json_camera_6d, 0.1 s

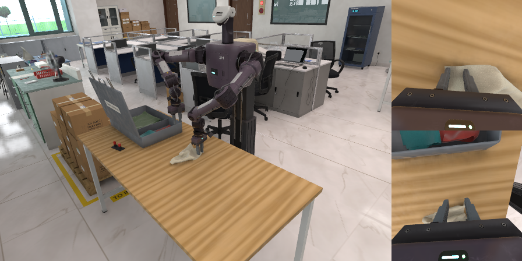R -124 -60 1717, 5 90 44, 77 -32 55, 35. L 28 139 1654, 6 89 44, -60 39 -70, 29. Base. Camera 1674, -5 -89 -44
{"right": {"position": [-0.124, -0.060, 1.717], "rotation": [-0.638, -0.311, 0.704, 0.768, -0.320, 0.555], "gripper": 0.035}, "left": {"position": [0.028, 0.139, 1.654], "rotation": [0.796, 0.228, -0.561, -0.603, 0.386, -0.698], "gripper": 0.029}, "base": [0.000, 0.000, 0.000]}

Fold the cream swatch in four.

{"right": {"position": [-0.124, -0.060, 1.717], "rotation": [-0.638, -0.311, 0.704, 0.768, -0.320, 0.555], "gripper": 0.035}, "left": {"position": [0.029, 0.141, 1.656], "rotation": [0.797, 0.227, -0.560, -0.602, 0.389, -0.697], "gripper": 0.029}, "base": [0.000, 0.000, 0.000]}
